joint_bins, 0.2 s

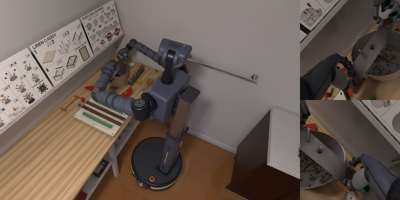R joints 59 34 -37 68 56 -72 -7, 701 -285 1001, 0 -1 -100, 92 38 0, 36, tips 15 21 125, 23 72 125, 6 72 126, -10 41 64, -22 40 57. L joints 78 11 -81 79 46 -75 62, 634 -37 1001, 0 -1 -100, -99 13 0, 36, tips 15 -21 124, 24 -72 126, 6 -72 125, -10 -40 65, -22 -40 58. Torso joints 742. Base. Camera -334 761 2090, 36 -56 -75, -79 -60 7

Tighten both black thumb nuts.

143 119 130 88 168 113 36 68 128 133 128 128 124 128 128 123 128 128 128 129 128 128 130 127 108 130 112 111 87 185 69 128 123 128 128 133 128 128 132 128 128 127 129 129 129 129 128 128 128 128
